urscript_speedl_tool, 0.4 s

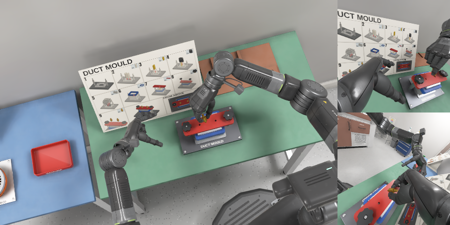R -16 1497 517, 2 96 -29, -80 -15 -58, 3, tips 16 35 124, 15 61 125, 7 45 63, -11 43 56, -22 42 51. L -191 1500 479, 72 67 18, 24 0 -97, 96, tips 15 11 123, 24 -102 125, 6 -105 125, -10 -40 66, -21 -39 59. Base. Camera 1641, -9 94 34, 100 10 0

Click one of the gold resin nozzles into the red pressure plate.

speedl(in_tool([-0.003, 0.041, 0.008, 0.24, -0.95, -0.67]), a=5) # right
rq_move(255) # right
set_thumb([0.003, 0.003, -0.002]) # right
set_index([0.000, 0.000, 0.000]) # right
set_middle([0.000, 0.000, 0.000]) # right
set_ring([0.000, 0.000, 0.000]) # right
set_little([0.000, 0.000, 0.000]) # right
speedl(in_tool([0.000, 0.000, 0.000, 0.00, 0.00, 0.00]), a=5) # left
rq_move(1) # left
set_thumb([0.000, 0.000, 0.000]) # left
set_index([0.000, 0.000, 0.000]) # left
set_middle([0.000, 0.000, 0.000]) # left
set_ring([0.000, 0.000, 0.000]) # left
set_little([0.000, 0.000, 0.000]) # left
set_base([0.000, 0.000, 0.000])
